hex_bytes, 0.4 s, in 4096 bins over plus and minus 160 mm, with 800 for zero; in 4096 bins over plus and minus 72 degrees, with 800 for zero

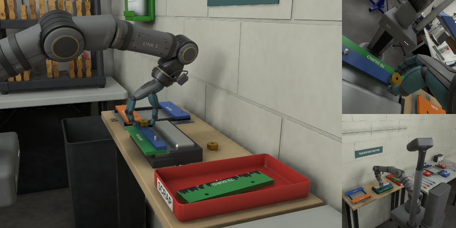R -74 280 909, 0 100 0, -99 0 -10, 34, tips 13 16 105, 20 62 105, 6 62 106. Base. Camera 342, 0 27 96, 100 0 0

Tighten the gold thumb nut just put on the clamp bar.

8027FE80880080081BD007FF88F800800783800800770800800800800
